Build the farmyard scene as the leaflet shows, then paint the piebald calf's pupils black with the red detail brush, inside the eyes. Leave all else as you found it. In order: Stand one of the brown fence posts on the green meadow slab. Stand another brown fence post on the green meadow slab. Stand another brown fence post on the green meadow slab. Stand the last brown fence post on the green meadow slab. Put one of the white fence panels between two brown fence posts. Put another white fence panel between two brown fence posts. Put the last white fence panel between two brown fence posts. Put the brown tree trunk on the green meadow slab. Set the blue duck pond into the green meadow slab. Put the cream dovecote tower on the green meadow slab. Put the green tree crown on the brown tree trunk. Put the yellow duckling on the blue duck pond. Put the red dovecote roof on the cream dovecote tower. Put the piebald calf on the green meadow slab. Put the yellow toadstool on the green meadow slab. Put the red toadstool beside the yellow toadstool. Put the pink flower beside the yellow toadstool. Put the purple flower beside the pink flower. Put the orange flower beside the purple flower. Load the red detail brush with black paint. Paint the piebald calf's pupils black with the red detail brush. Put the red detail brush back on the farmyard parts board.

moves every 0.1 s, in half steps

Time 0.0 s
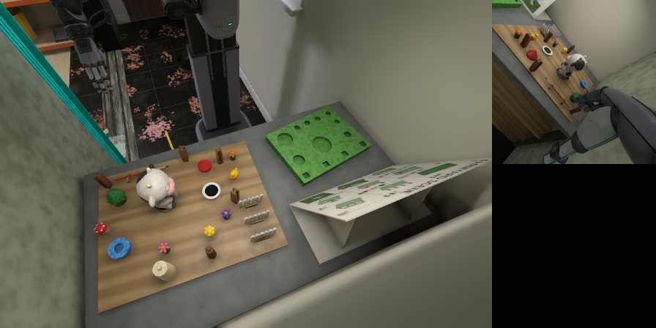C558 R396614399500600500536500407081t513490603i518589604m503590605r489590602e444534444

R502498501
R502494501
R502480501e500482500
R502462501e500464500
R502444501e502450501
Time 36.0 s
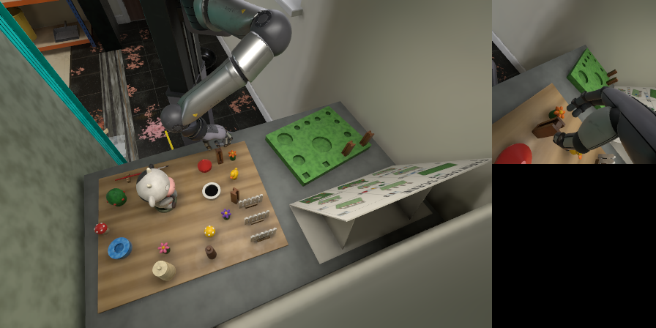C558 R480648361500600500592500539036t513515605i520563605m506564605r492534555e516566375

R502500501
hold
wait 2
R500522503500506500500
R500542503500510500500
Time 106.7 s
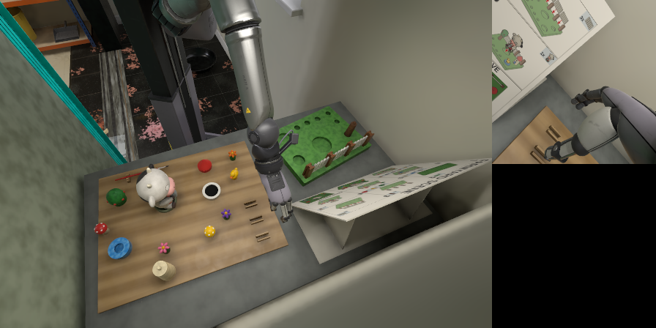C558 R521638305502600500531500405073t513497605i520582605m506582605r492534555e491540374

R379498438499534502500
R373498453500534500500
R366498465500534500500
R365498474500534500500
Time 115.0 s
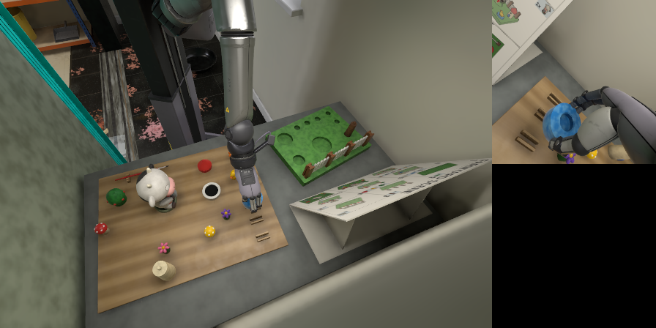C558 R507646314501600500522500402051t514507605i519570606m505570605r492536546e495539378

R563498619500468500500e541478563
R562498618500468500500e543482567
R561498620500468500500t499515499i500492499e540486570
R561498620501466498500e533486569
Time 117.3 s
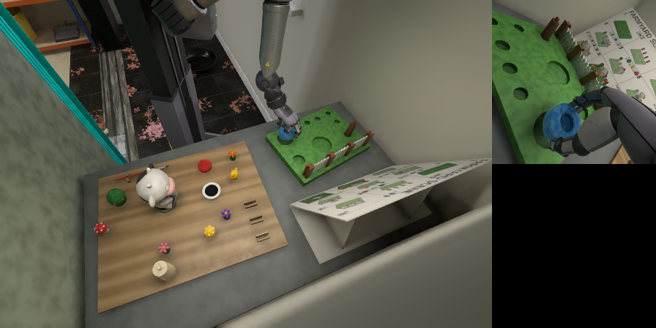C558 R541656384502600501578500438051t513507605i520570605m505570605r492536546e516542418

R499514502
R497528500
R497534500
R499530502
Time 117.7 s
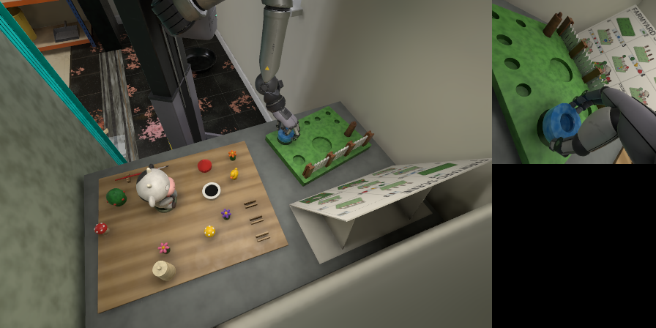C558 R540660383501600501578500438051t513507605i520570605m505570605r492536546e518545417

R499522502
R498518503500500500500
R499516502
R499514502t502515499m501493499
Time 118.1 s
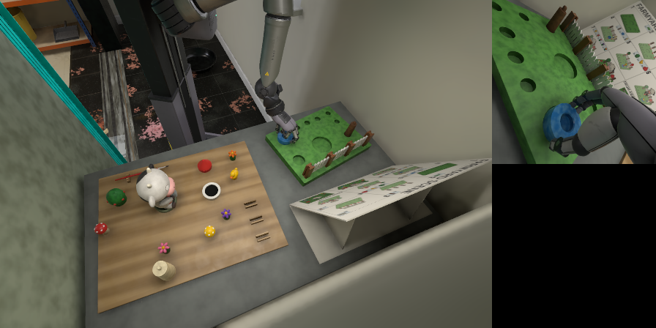C558 R540664383501600502578500438051t513507605i520570605m505570605r492536546e520549416

R499510502
hold
hold
hold
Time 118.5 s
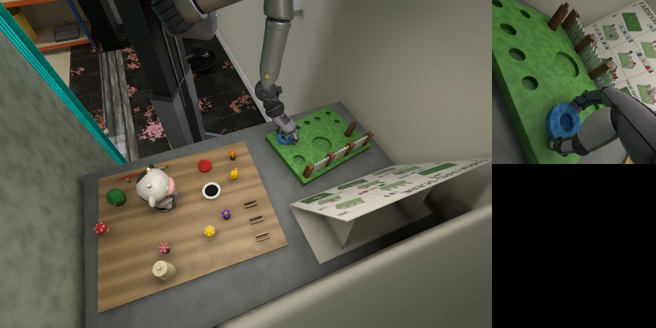C558 R540665383501600502578500438051t514507605i520570605m506570605r492536546e520551416

Rt500512499i499494499m500495499
Rt500504500i500498500m500498500
Rt500499500i500501500m500501500
Rt500498500i500502500m500502500
Rt500497500i500503500m500503500
Rt500496500i500504500m500504500
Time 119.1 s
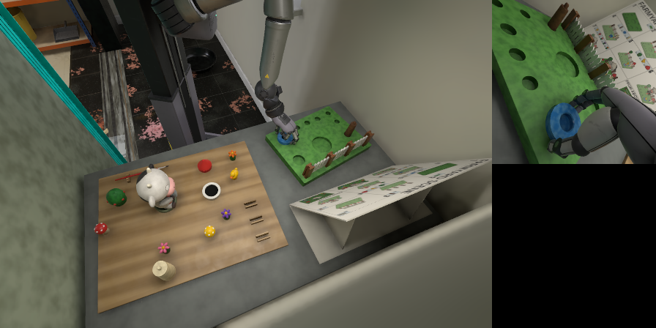C558 R540665383501600502578500438056t514504605i520572605m506572605r492536546e520551416

Rt500492500i500509500m500509500r500499504
Rt499495500r500497505
Rr500498506
Rr500499505
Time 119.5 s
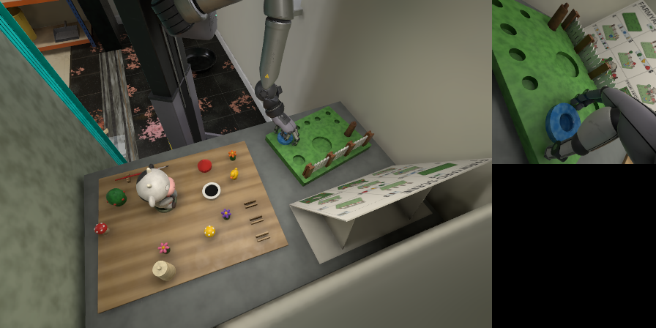C558 R540665383501600502578500438071t513497605i520581605m506581606r492534551e520551416

hold
Rr500500502
hold
Rr500500501
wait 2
R480466487499502502500t500504500i500495500m500495500
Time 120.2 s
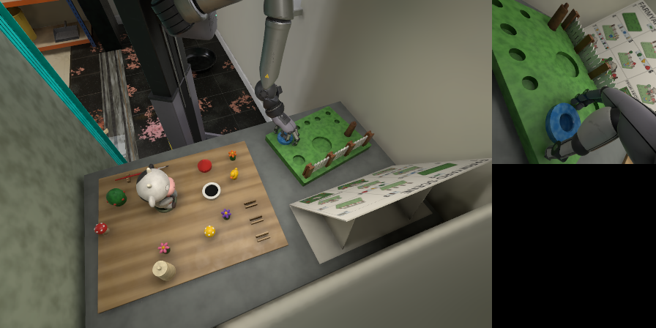C558 R540665383501600502578500438071t513498605i520581605m506581605r492534555e520551416

R457436468498504503500
R429424448496506505500t500504500i500495500m500495500
R410432436495506506500t499503500i500495500m500495500e459438457
R401442429494506508500t499504500e457448451
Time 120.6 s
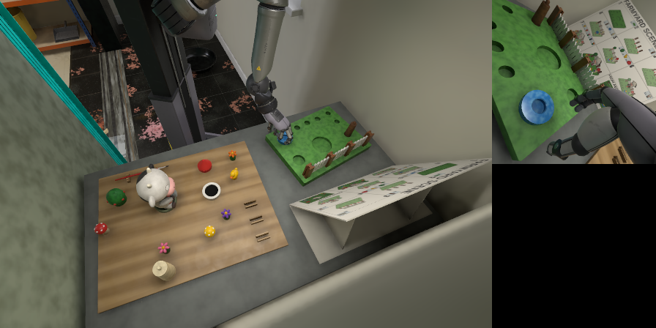C558 R530654376499600499576500435060t513502605i520575605m506575605r492534556e514540411

R399446425494506508500e455452447
R398450422494508508500t500501500e448456442
R397452421494508508500t500503500i500497500m500497499r500500499e447460441
R398460417494508508500t500501500i500499500m500499500r499500500e445470437
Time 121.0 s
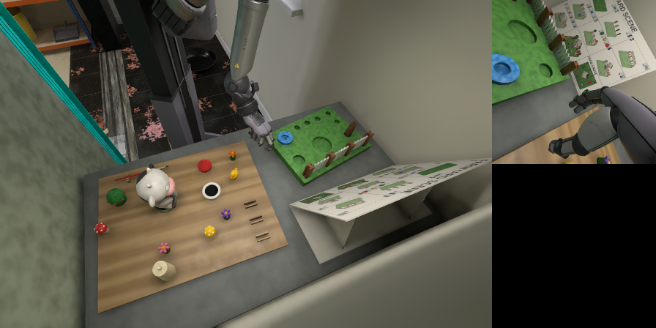C558 R514646363495600497574501433055t512505605i520572605m506572605r492534556e506532401

R398470412494508508500t500503500i500498500m500498500r500500499
R403482406494508508500t500501500i500501500m500501500r500500501
R407488401492506507500
R409494398492506507500
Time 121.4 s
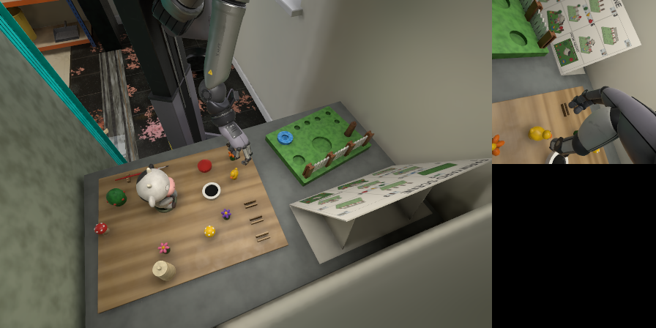C558 R495641345490599493571502429052t512507605i520571605m506572605r492534556e496530389

R414496394492508507500
R419498390493508510500
R425498387491508508500
R427498384492508507500
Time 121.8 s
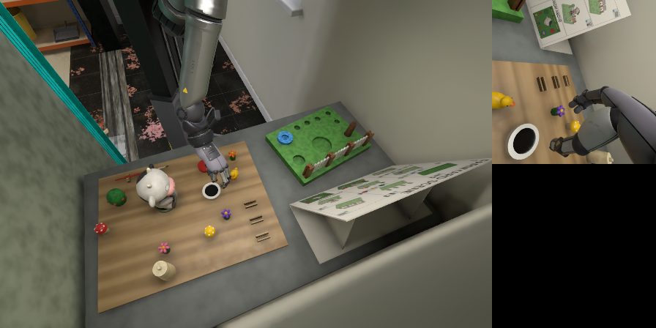C558 R482641328486599490568503427052t512507605i520572605m506572605r491534556e486532377

R429498380492508507500
R431498382492506507500
R432498380492506507500
R434498381491506508500
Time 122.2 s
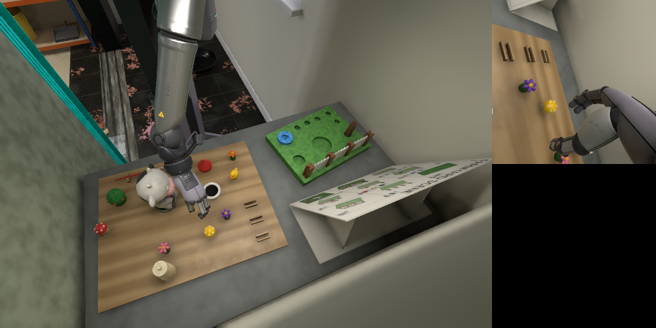C558 R467641304481597487564502424052t512507605i520572605m506572605r491534556e476538367

R434498381490508507500
R437498381491508506500
R439500380491508506500
R447514386492506507500
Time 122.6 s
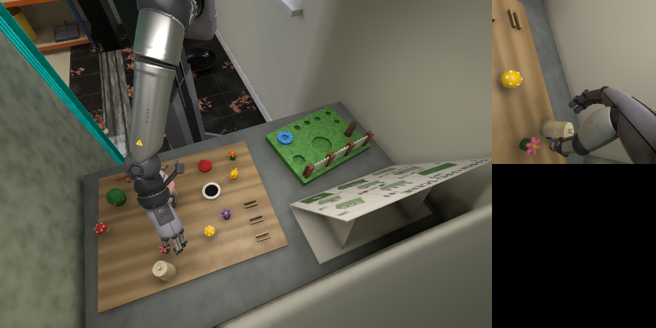C558 R457641286477596484561502421052t512507605i520572605m506572605r491534556e466548359

R455526402494506505500
R472522437495504504500
R487510470
hold
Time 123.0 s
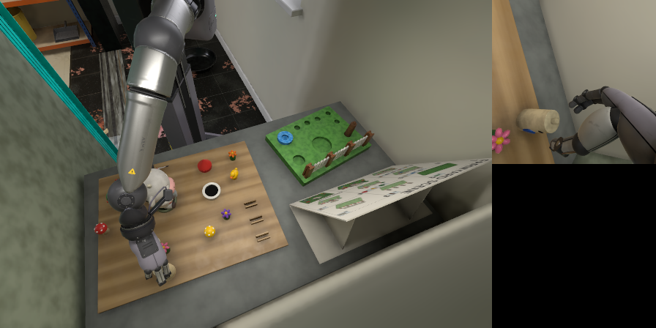C558 R449645270473595482559501419052t512507605i520572605m506572605r491534556e462560354

R502498501
R503498502498500499500
R502500501
hold
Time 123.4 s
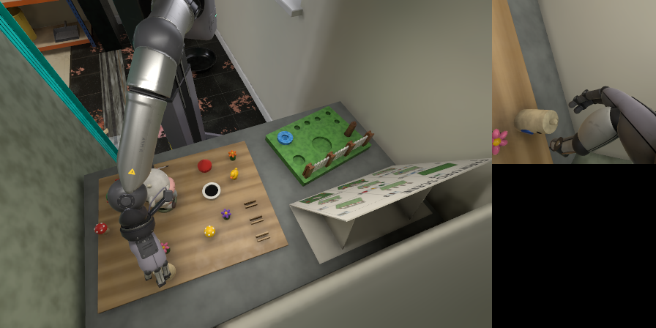C558 R449645270474595481559500419052t512507605i520572605m506572605r491534556e462560354

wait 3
R502498504
hold
hold
R501496506
hold
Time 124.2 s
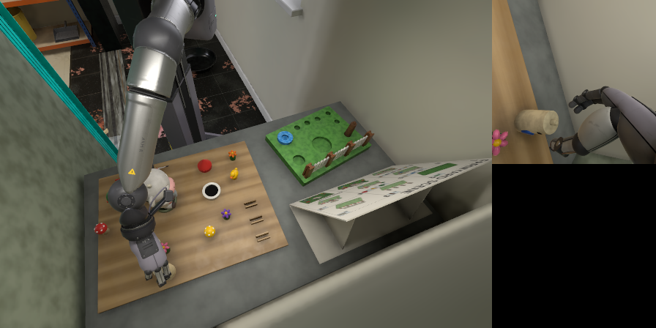C558 R450645270474595481559500419052t512507605i520572605m506572605r491534556e462560354

hold
R500498503
R500518503
R500552503
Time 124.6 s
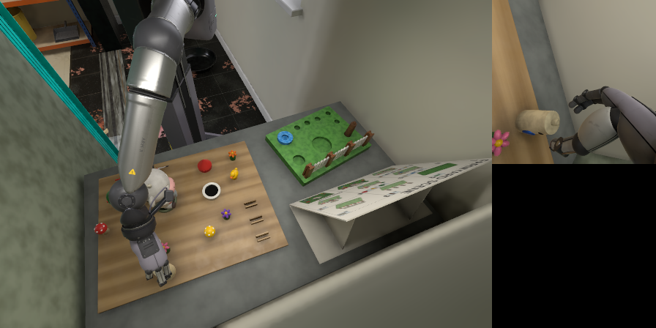C558 R450646270474595481559500419052t512507605i520572605m506572605r491534556e461561354

R499568502
R499556502
R499532502
hold
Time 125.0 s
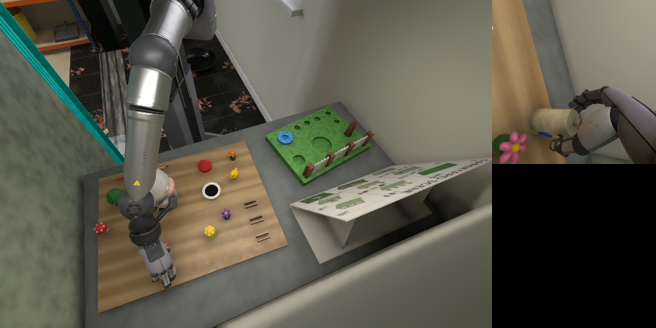C558 R449656270474595481559500419052t512507605i520572605m506572605r491534556e457567353

hold
hold
Rt500504500i500495500m500495500
hold
Ri500495500m500495500
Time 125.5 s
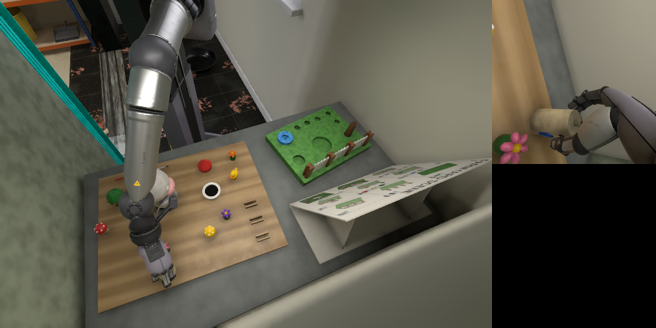C558 R449656270474595481559500419048t512509605i520569605m506569605r491534556e457568353

Rt500504500i500495500m500495500
Rt500504500i500495500m500495500
Rt500504500i500495500m500495500
Rt500504500i500495500m500495500
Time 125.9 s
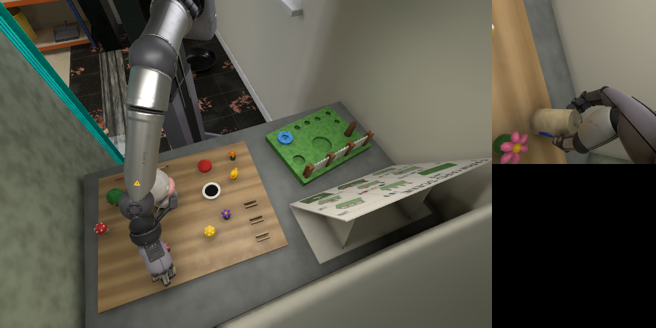C558 R449656270474595481559500419037t513513605i520563605m506563605r491534556e457568353

Rt500505500i500495500m500495500
Rt500501500i500499500m499500500
Rt501506499i499497499m500498499r500500499
Rt501512498i499495499m500496499r500500497
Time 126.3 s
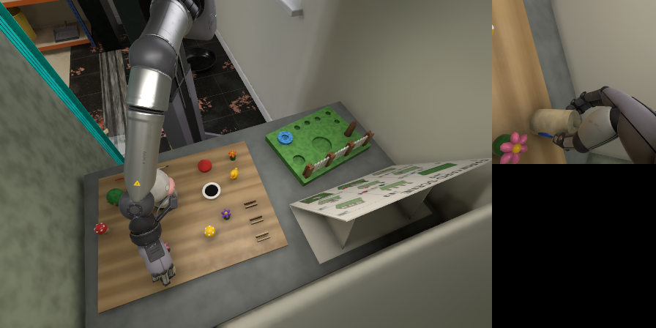C558 R450656270474595481559500419033t513515605i520561605m505561605r491534555e457568353

Rt501515497i499493499m500493498
R502494504i499492498r500500497
R502486504t501515497i499490498m500492498
R502466504r500500498
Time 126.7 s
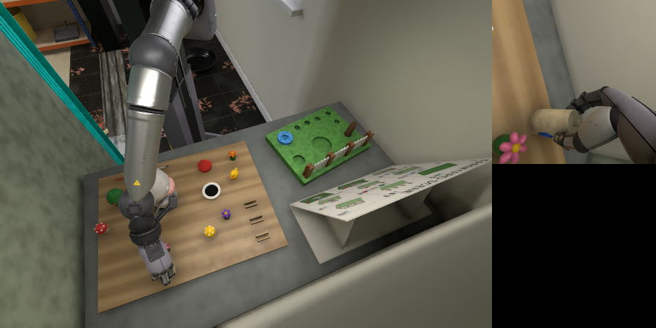C558 R450655270474595481559500419031t513516605i520560605m506560605r492534552e457567353

R500442503i499491498r500500498
R500438503
R500456503r500500498
hold
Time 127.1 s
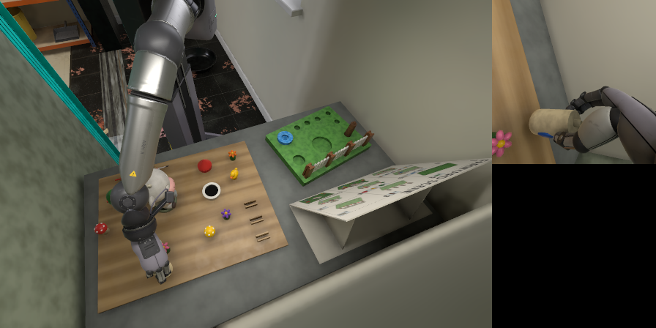C558 R450647270474595481559500419031t513516605i520560605m506560605r492534550e461562354

Rr500501498
hold
hold
R523474522
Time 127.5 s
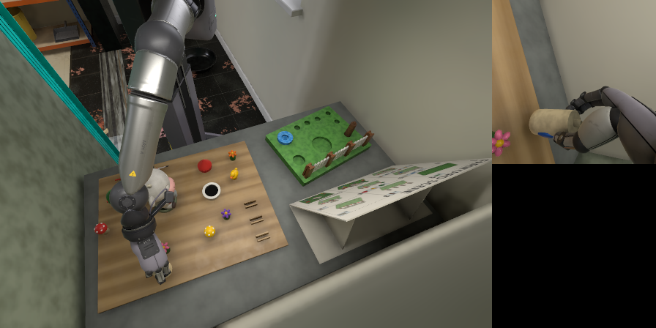C558 R450647270474595481559500419031t513516605i520560605m506560605r492535548e462562354

R547454545500502500500r500501499e535432523
R573450569502504501500
R587460584502506501500
R596472591
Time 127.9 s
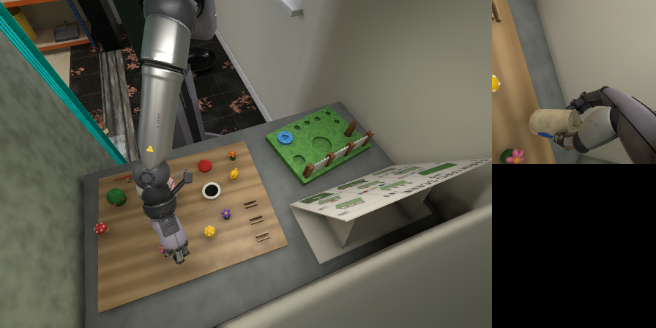C558 R462639281473595482557500418031t513516605i520560605m506559605r491536547e469549359

R600478594503506502500
R600482594503506502500
R601486595504506501500
R601490595503508500500
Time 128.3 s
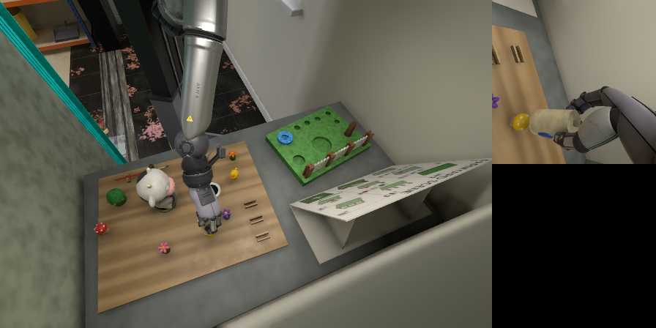C558 R480636297472595484554502416031t513516605i520560605m506559605r491536547e485540370

R600494594503510500500
R600496594502510501500
R600498594500510500500
R600498594500512500500
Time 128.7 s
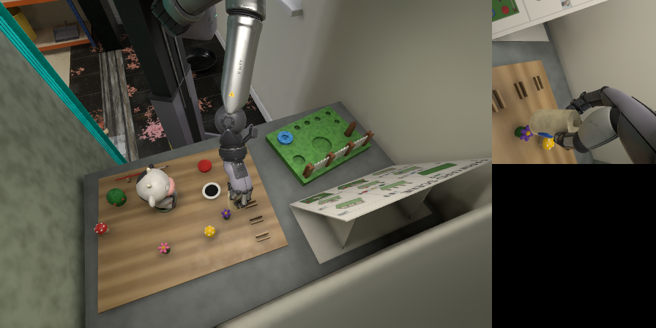C558 R498636312471595486548502413031t513516605i520560605m506559605r491536547e502538386

R600500594500514500500
R600500594500514500500
R600502594500516500500
R600504594500516500500
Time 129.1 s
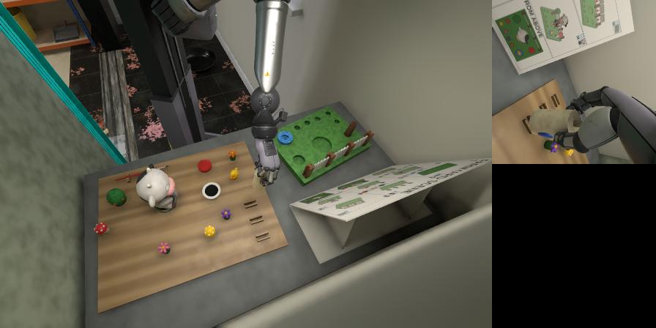C558 R516636328470595489540502408031t513516605i520560605m506559605r491536547e511539403

R600506594498518499500
R598512593498518499500
R598516593497518500500e522528568
R599518591497518500500
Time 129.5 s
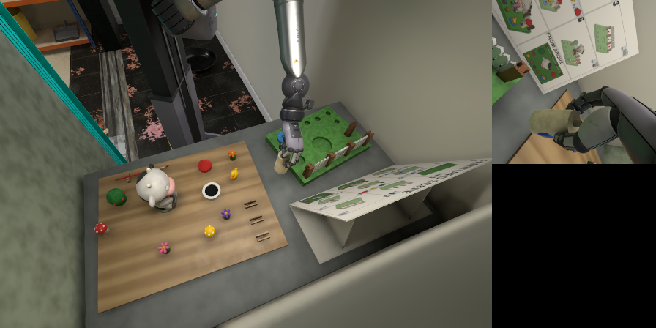C558 R531638342469595491531501405031t513516605i520560605m506559605r491536547e517543417

R598520590497520500500
R591528585498518499500
R580536577498516499500
R552530551498510499500
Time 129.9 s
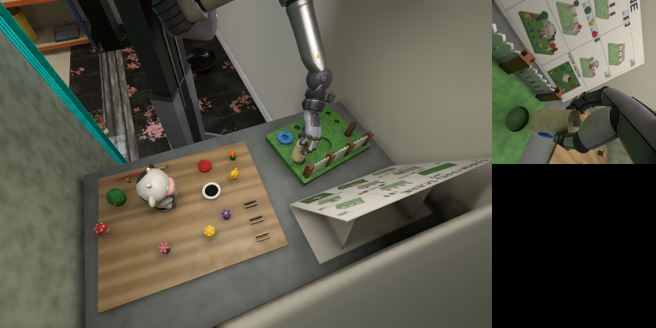C558 R548643357468594493520499402031t513516605i520560605m506559605r491536547e520551425

R525516526
hold
hold
hold
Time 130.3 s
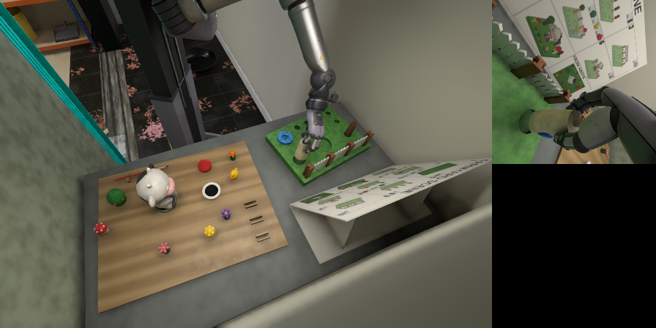C558 R551646360468594493518499402031t513516605i520560605m506559605r491536547e521554426

hold
hold
R497496500
R496496499
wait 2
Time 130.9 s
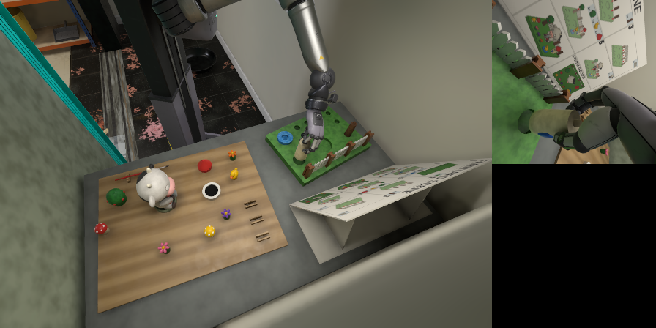C558 R551646359468595493518499402031t513516605i520560605m506559605r491536547e521553426

hold
R499514504
R499528504
R499532504498500499500
R500526503
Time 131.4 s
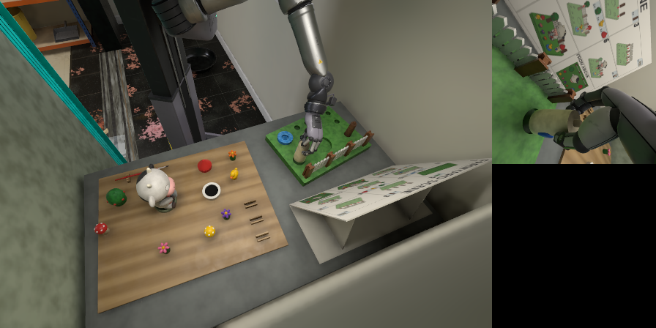C558 R551649360468594493518499402031t513516605i520560605m506559605r491536547e522556426

R500522503
R499518502
R499518502
R499516502
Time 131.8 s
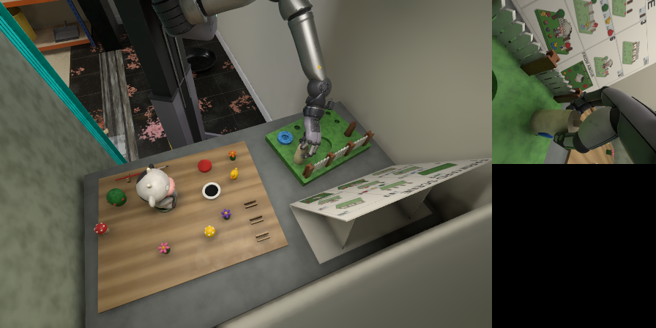C558 R551654360468595492518498402031t513516605i520560605m506559605r491536547e523560426

hold
hold
hold
hold
hold
